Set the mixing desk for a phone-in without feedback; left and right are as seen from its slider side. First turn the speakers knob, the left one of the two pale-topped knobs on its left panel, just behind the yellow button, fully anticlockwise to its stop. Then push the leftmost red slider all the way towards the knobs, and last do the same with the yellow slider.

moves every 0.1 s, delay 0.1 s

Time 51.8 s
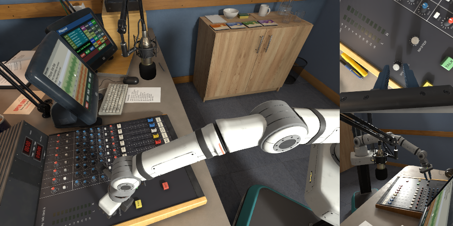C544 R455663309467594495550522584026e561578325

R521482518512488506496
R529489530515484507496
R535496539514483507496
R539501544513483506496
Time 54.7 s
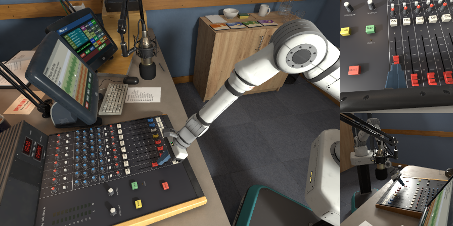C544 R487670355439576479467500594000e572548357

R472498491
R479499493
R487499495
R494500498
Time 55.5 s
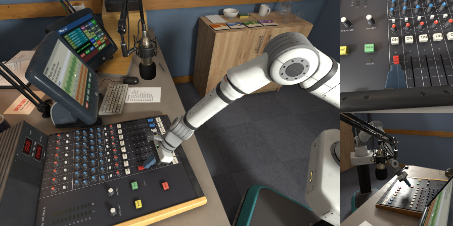C544 R477669351439577479467500594000e570551354

R518491514
R522489525
R520492537
R517495546
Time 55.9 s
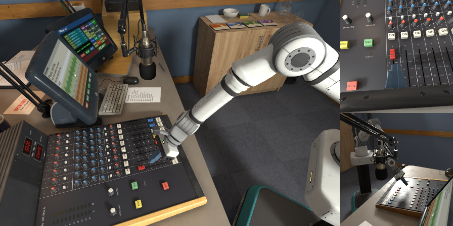C544 R483666357439576479467500594000e573547358

R516498551
R516498551
R515498550
R514499547
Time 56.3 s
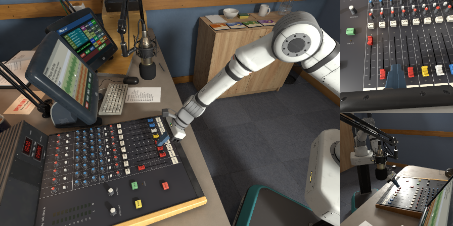C544 R491664380439576479467500594000e579545374

R510504538
R505510526
R498515512
R492516502
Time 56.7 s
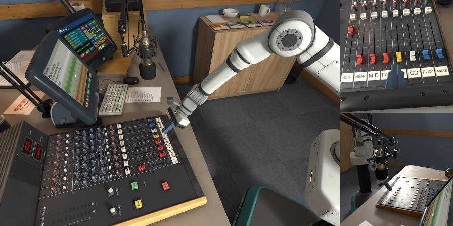C544 R494666394439576479467500594000e581548381

R488512496
R486505495
R484500494
R481499493
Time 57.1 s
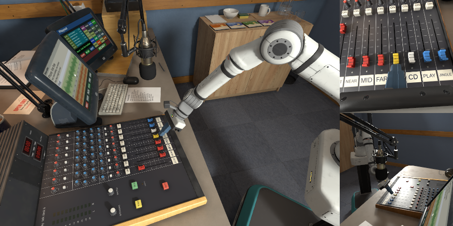C544 R489671394439576479467500594000e577554380

R476499492
R473498490
R471498490
R471498490
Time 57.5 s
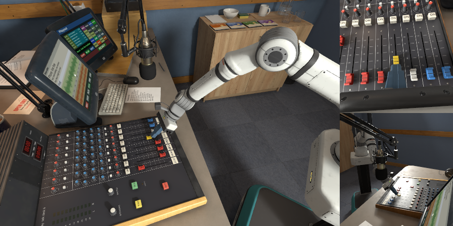C544 R480670391439576479467500594000e574558377

R471498490
R474498491
R480499493
R487499495
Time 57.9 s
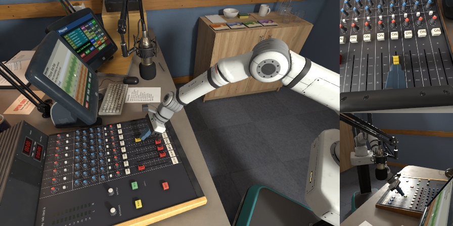C544 R467669386439577479467500594000e569566373

R494500497
hold
hold
R502498500
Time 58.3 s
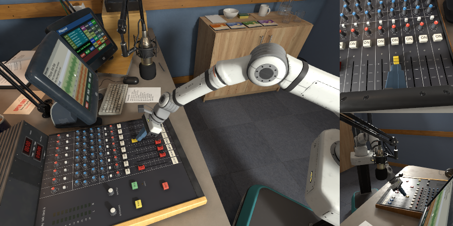C544 R465669385439577479467500594000e569566373

R508493502499500501540
R519486504500500501540
R527477505500500501540
R533471502500500500540
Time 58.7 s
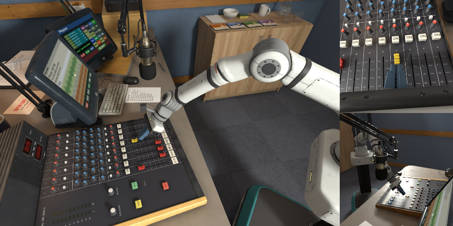C544 R469666386439576479467500594006e571561373

R535469500500500499540
R534468499500500499540
R531471498500500500540
R523479498500499500540
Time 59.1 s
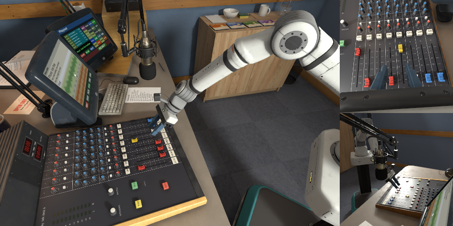C544 R483653387439576479468500595042e580544373

R515487499500499500540
R507494500499500499540
R502498500499500499540
R500499500500500500532
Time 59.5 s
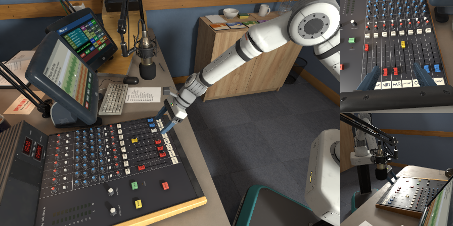C544 R490647386439576479467500595078e585536373

hold
hold
hold
hold
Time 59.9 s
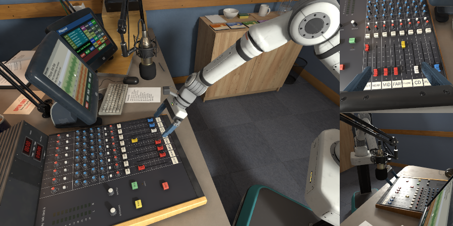C544 R490647386439576479467500595110e585536373

hold
hold
hold
hold
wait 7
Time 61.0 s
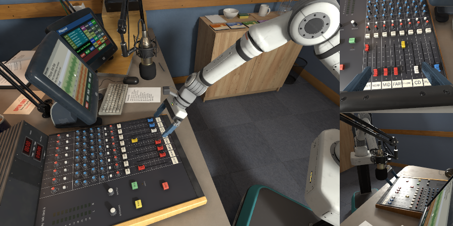C544 R490647386439576479467500595110e585536373

hold
hold
hold
hold
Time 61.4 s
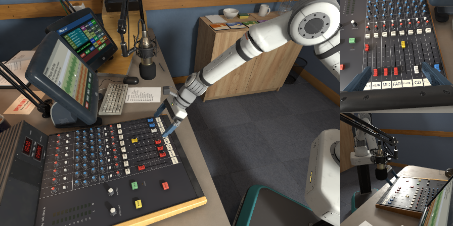C544 R490647386439576479467500595110e585536373

done
